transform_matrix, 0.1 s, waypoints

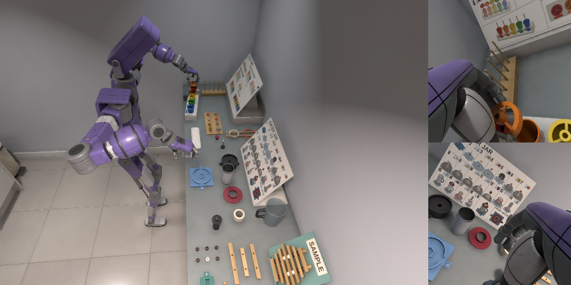R 291 -391 1193, 0 0 -100, 100 0 0, 56, tips 15 11 124, 24 82 125, 6 82 126, -10 40 66. L 364 466 1029, -1 0 -100, -89 -45 0, 45, tips 15 -16 124, 24 -76 125, 6 -76 126, -10 -43 56. Base. Camera 310 -1147 2070, 10 69 -72, 99 -10 4
right matrix: 0.001 1.000 0.002 0.291 1.000 -0.001 0.005 -0.391 0.005 0.002 -1.000 1.193; gripper: 0.056; thumb: 0.015 0.011 0.124; index: 0.024 0.082 0.125; middle: 0.006 0.082 0.126; ring: -0.010 0.040 0.066
left matrix: 0.454 -0.891 -0.008 0.364 -0.891 -0.454 0.005 0.466 -0.008 0.005 -1.000 1.029; gripper: 0.045; thumb: 0.015 -0.016 0.124; index: 0.024 -0.076 0.125; middle: 0.006 -0.076 0.126; ring: -0.010 -0.043 0.056
base: 0.000 0.000 0.000

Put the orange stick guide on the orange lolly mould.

right matrix: -0.002 1.000 0.000 0.292 1.000 0.002 0.004 -0.390 0.004 0.000 -1.000 1.192; ring: -0.010 0.040 0.065
left matrix: 0.463 -0.886 -0.008 0.363 -0.886 -0.463 0.006 0.460 -0.009 0.005 -1.000 1.026; gripper: 0.031; thumb: 0.016 -0.029 0.123; index: 0.023 -0.069 0.124; middle: 0.006 -0.069 0.124; ring: -0.010 -0.042 0.056
